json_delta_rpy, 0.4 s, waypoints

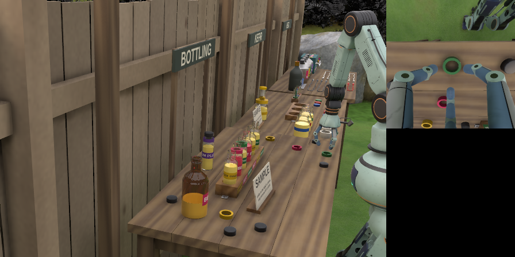R 217 -290 56, 1 0 -100, 50 87 1, 58, tips 0 -37 147, 32 18 147, -32 18 147. Base. Camera 153 1870 743, 31 -90 -30, -94 -34 4

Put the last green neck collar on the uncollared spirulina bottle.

{"arm": {"position": {"x": -1.1, "y": -2.6, "z": -1.6}, "rotation": {"roll": -0.1, "pitch": 0.6, "yaw": -0.1}, "thumb": {"thumb_x": 0.0, "thumb_y": -0.1, "thumb_z": 0.0}, "index": {"index_x": 0.5, "index_y": -0.1, "index_z": -0.1}, "middle": {"middle_x": -0.6, "middle_y": 0.6, "middle_z": 0.0}}, "base": {"forward": 0.0, "left": 0.3, "turn_left": 0.0}}
